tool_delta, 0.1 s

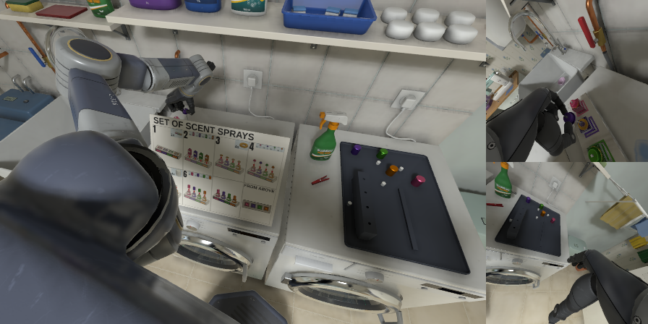R 462 421 -49, 0 100 0, 63 0 78, 96, tips 15 -12 123, 21 106 124, 4 106 125, -13 107 122, -28 104 102. L -225 531 656, 0 100 0, 89 0 -46, 7, tips 17 -32 107, 18 -61 108, 7 -45 63, -10 -42 56, -22 -42 51. Base. Head 39 52. Camera 676, 0 79 62, 100 0 0

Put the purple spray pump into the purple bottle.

R500500500t500500500 L499501512500500500493t500495498i501507497m500500500r500500500l501501500 B500500500
